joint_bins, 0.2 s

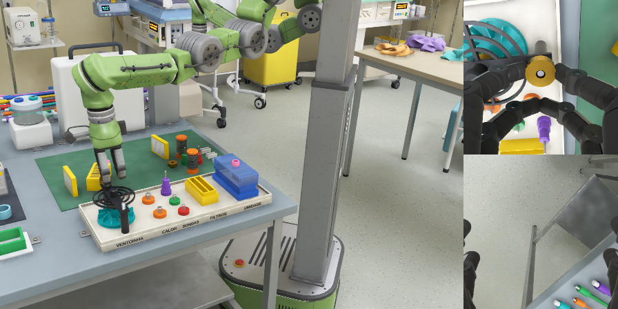R joints 0 -27 73 69 113 157 23, 443 -193 117, 0 0 -100, 1 100 0, 126, tips 18 -74 147, 18 74 147, -18 74 147, -18 -74 147. L joints 65 30 45 22 134 125 -157, 303 696 96, -6 -6 -100, 67 -74 0, 19, tips 18 17 146, 18 -18 146, -18 -5 142, -18 5 142. Torso joints 706. Base. Camera -283 1585 650, 28 -86 -43, -95 -32 3

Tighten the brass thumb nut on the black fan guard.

128 128 128 128 128 128 128 255 128 128 128 128 128 128 128 128 128 128 128 128 128 128 128 128 128 128 129 9 128 138 133 128 114 137 128 120 134 128 136 134 128 128 128 128
